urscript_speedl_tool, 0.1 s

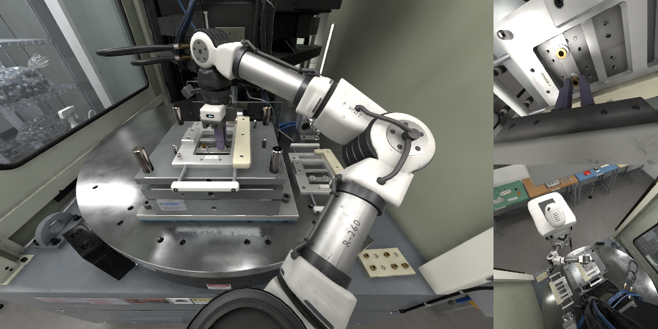R -72 259 405, 0 100 0, 18 0 98, 14. Base. Head 0 40. Camera 686, 0 64 77, 100 0 0

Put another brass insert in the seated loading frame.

speedl(in_tool([-0.001, 0.000, 0.013, -0.03, 0.01, 0.00]), a=5)
rq_move(162)
set_base([0.000, 0.000, 0.00])
set_head([0.00, 0.00])
